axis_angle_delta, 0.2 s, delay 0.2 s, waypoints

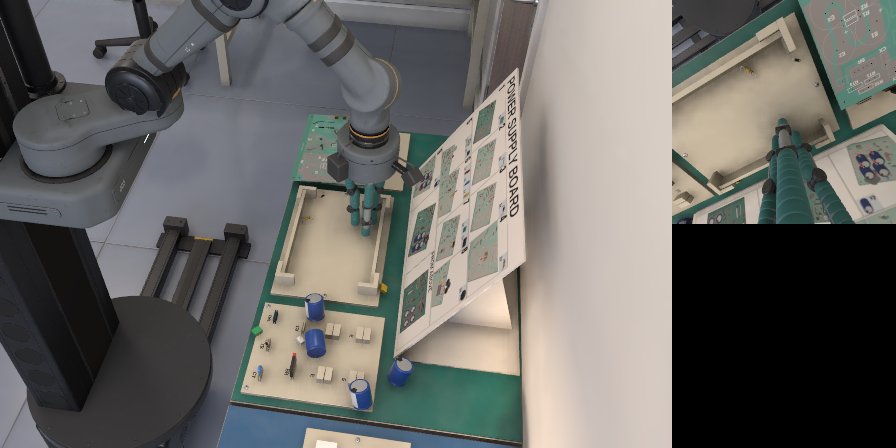R 571 32 820, 0 0 -100, -24 97 0, 20. Base. Camera 655 -861 1775, -10 67 -73, 99 15 0

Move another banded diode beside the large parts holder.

position: 0.0 0.0 0.5; rotation: 0.76 -0.04 0.65 0.6; gripper: 1.9
base: 0.0 0.0 0.0
